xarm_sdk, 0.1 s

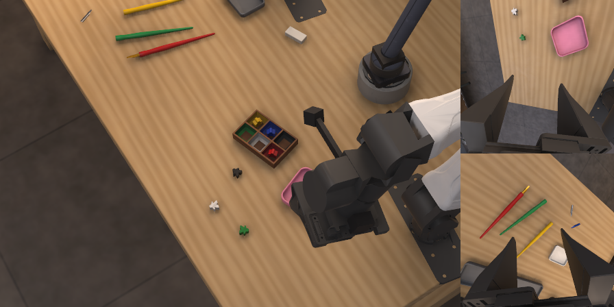R 353 -317 130, 43 4 -90, 75 -57 33, 75. L 254 244 162, 32 -12 -94, -95 4 -32, 75. Camera 487 707 1250, -11 -47 -87, -93 35 -7
right.set_servo_cartesian([352.7, -317.3, 130.2, 160.1, -16.0, 58.6])
right.set_gripper_position(850)
left.set_servo_cartesian([254.5, 244.5, 161.8, -161.0, -5.7, -94.4])
left.set_gripper_position(850)

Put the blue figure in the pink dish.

left.set_servo_cartesian([254.1, 209.8, 152.7, -160.1, 1.4, -108.1])
left.set_gripper_position(702)
